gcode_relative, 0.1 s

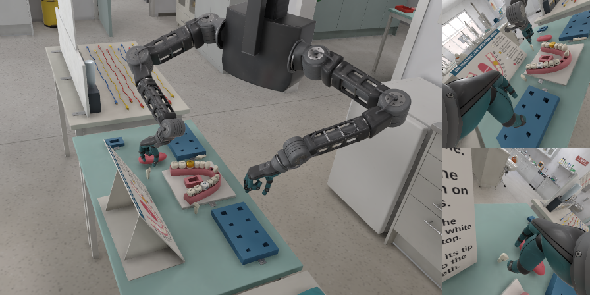R 450 -207 85, 0 0 -100, 4 -100 0, 22, tips 15 21 124, 15 73 125, 7 43 74, -10 40 66. L 414 272 174, 1 0 -100, -51 86 -1, 29, tips 15 -16 125, 15 -76 126, 7 -44 75, -10 -40 66. Base. Camera 1443 750 1082, -71 -44 -55, -58 81 9

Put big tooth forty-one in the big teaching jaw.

T1 G91 G1 X1.8 Y0.3 Z-9.4 A0.0 B-0.1 C0.4 S16.6
T2 G91 G1 X0.0 Y0.0 Z0.0 A0.0 B0.0 C0.0 S28.8
